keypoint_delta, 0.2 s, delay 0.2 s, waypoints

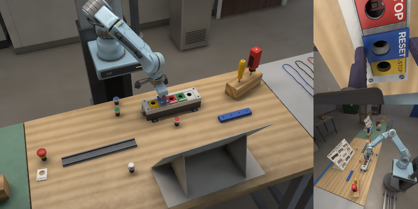R 0 1077 1155, 16 99 6, 32 1 -95, 53. Base. Camera 1170, -1 70 71, 100 2 0

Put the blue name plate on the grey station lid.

R500503500504500492496500509 B500500500
